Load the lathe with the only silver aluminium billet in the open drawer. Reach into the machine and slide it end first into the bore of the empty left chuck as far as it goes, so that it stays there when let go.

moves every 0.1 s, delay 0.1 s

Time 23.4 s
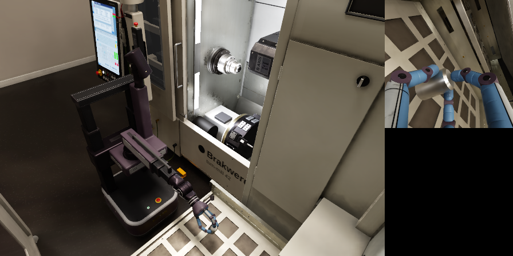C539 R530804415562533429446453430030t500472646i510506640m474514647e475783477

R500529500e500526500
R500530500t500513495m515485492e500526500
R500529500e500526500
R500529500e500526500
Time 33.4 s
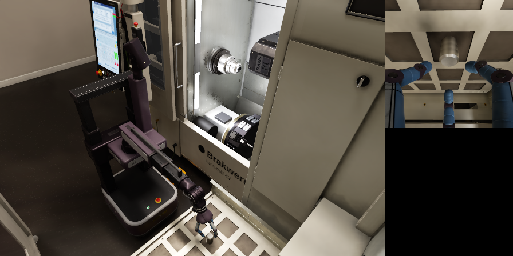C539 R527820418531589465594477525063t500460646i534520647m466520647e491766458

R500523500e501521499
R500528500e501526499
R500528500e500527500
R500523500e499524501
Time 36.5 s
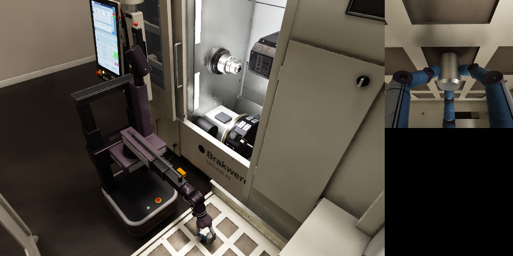C539 R527831418531589466594477525036t500475646i523513646m478513646e491777458

R500473500e499476501
R500468500e497473503
R500465500e496473504
R500466500e497473503
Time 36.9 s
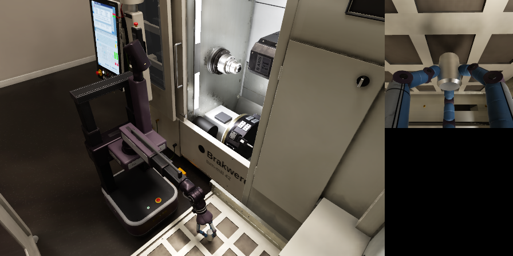C539 R527821418532588465594476525036t500475646i523513646m478513646e491768458

R500467500e498474502
R500469500e500474501
R500468500e499474501
R500468500m525485486e499474501
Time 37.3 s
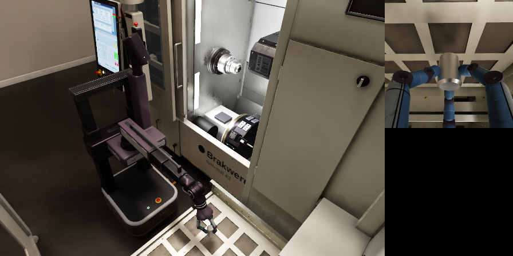C539 R527811418532588464594476525036t500475646i523513646m478513646e490758458

R500468500e499474501
R500468500e499474501
R500469500e499474501
R499468500e499474501
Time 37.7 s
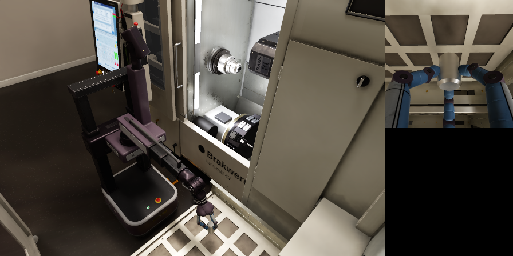C539 R527801418532588464594476525036t500475646i523513646m478513646e490748458

R499469500e499474501
R500468500e499474501
R500468500e499474501
R500469500e500474501
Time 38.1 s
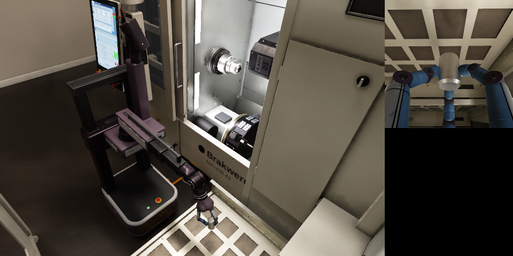C539 R527791418532588464594476525036t500475646i523513646m478513646e490738458

R500469501e499474501
R500469500e500474501
R500471500e500474500
R500476500e502475498
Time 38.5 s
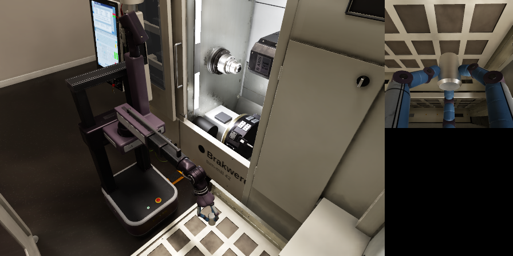C539 R527781418532588464594476525036t500475646i523513646m478513646e490728458

R500482500e502482498
R500490500
hold
hold
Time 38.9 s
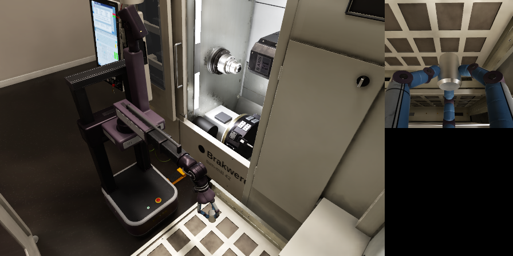C539 R527775418531589465594477525036t500475646i523513646m478513646e491721458

R499500501
R494500506
R489500513501500499500
R486500525502500498500i472485484
R486501535504500497500
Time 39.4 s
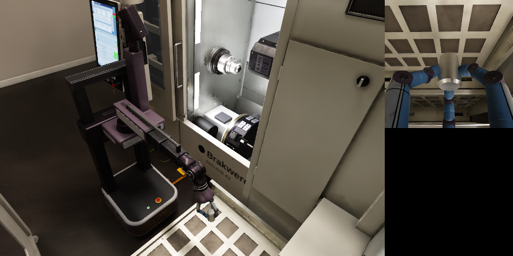C539 R525775420531589466594476525036t500475646i523513646m478513646e489721459

R491502548507498495500
R498502558510497494500
R505501563512495493500
R511499564513495493500
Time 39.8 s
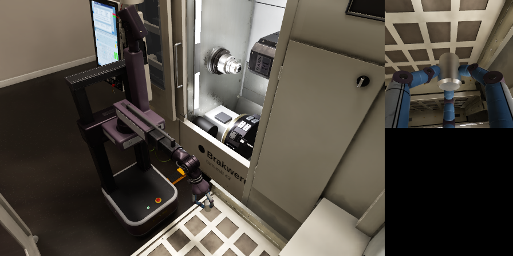C539 R522776439538589475592468525036t500475646i523513646m478513646e481721474

R514497563513494493500
R517496563513494493500
R517495562513493493500
R518494562513492493500
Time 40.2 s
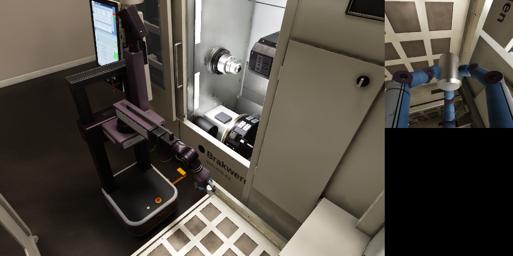C539 R527775459546588490587458525036t500475646i523513646m477513646e480721483

R518493561513492493500
R519492561513492494500
R519491561513491494500
R518490561513491494500
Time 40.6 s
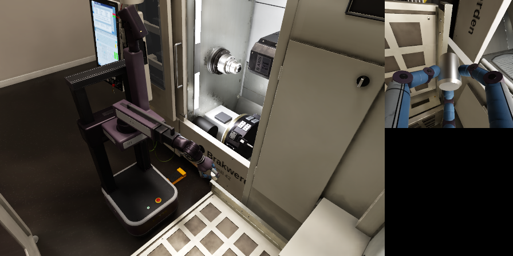C539 R534773482553585508581447525036t500475646i523513646m477513646e482721493

R517488561513490494500
R516488562513490495500
R516487561513490495500
R515486561513490495500
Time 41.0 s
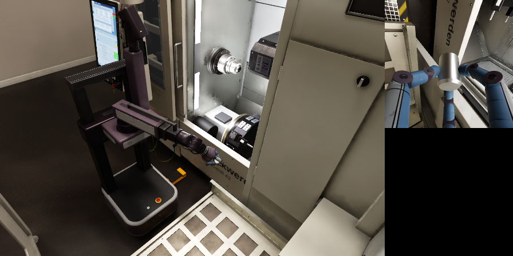C539 R541768508556577530573437525036t500475646i523513646m477513646e486721505

R515485561513490495500
R514484561513489496500
R513483561513489496500
R513482561512488496500
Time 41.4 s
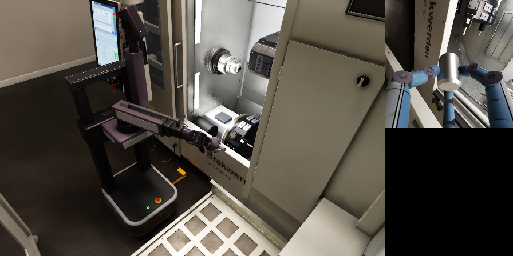C539 R546764528555569546568430524035t500475646i522513646m477513646e490721512

R512481561512488497500
R511481561512488497500
R511480561513488498500
R510479561513488497500
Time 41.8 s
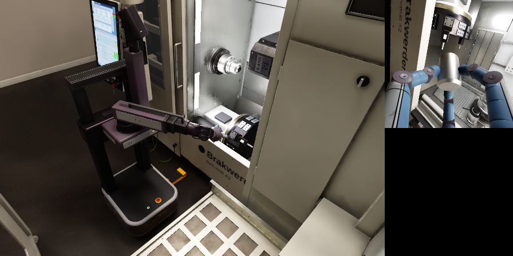C539 R550757551550559563561424522035t500475646i522513646m477513646e496721521

R510479561513487498500
R510479560513487498500
R511478560513487498500
R511477560513487498500
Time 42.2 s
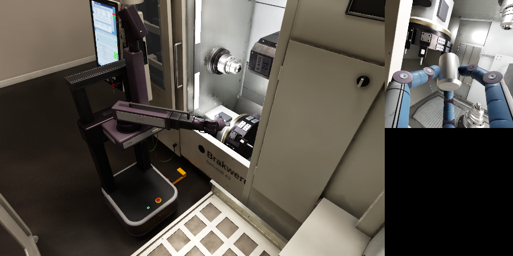C539 R554749577538545580556419519035t500475646i522513646m477513646e507721535

R512477560513487499500i473484484m526486486
R512477560513487499500
R514477560512487500500
R516477560512487500500
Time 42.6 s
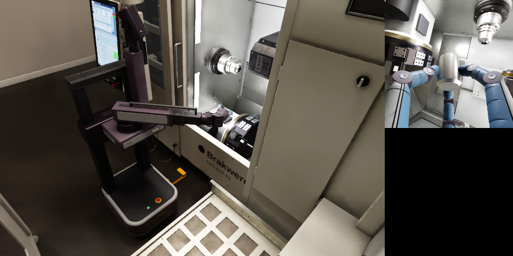C539 R557741597527533590552416516035t500475646i522513646m477513646e516721544

R518478559512487500500
R520478559511487500500
R522479558511488500500
R525480558510488501500
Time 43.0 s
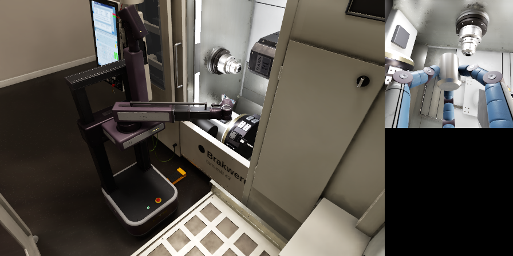C539 R563733619511520597550414512035t500475646i522513646m477513646e531721559

R528482557509489501500
R531484557508489501500
R533486556507490501500t501521491i474483484
R535487555507491501500
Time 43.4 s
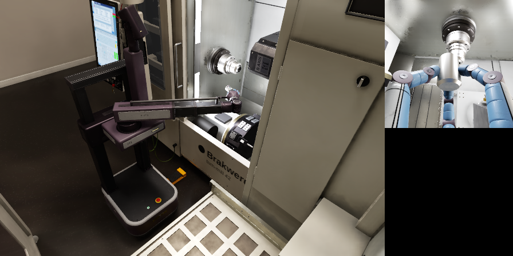C539 R574726642495508600549414510035t500475646i522513646m477513646e555721580

R537489554506492501500
R539491553505493501500
R540494553503494500500
R541496552502494500500
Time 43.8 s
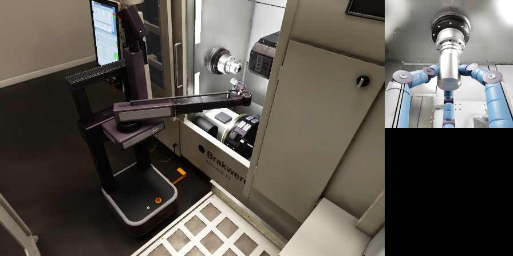C539 R586722660486502599549414509035t500474646i523512646m478513646e570721594

R542497551502495500500t501521490i473484484m525487487
R543498549501495501500
R539499543501496500500
R533499537501497500500
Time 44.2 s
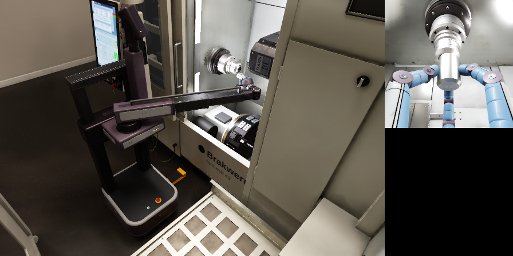C539 R603721681478500598549414512035t500474646i523512646m478513646e595721616

R525499527501498500500
R519499520
R510500511
R504500505
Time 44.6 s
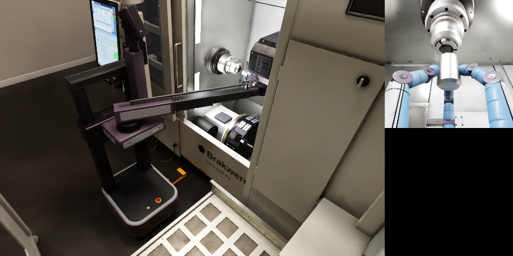C539 R611721690475500597548413513035t500475646i523512646m478513646e603721623

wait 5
R500499499
hold
hold
R498500506499498501500
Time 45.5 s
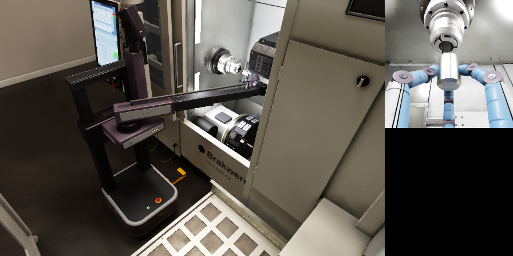C539 R612721691475500597549413512035t500475646i523512646m478513646e604721624

R497501513498497502500
R495502522497496504500
R494503526497495504500
R492503527497495504500
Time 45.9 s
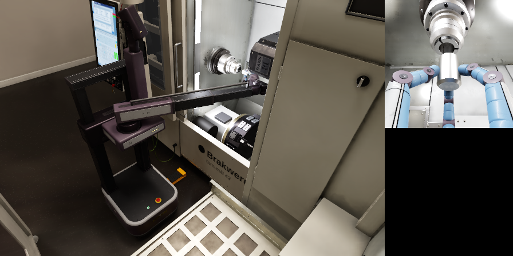C539 R611722696472501596551415516035t500475646i523512646m478513646e605721630

R491502525497495503500
R491501518498497503500t501521490i472484483m524487487
R492500512498498502500
R495500506
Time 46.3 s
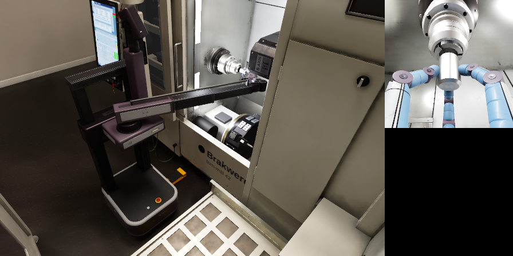C539 R608723704467502594553418521035t500475646i523512646m478513646e605721637

hold
hold
hold
R499499501
R498499501
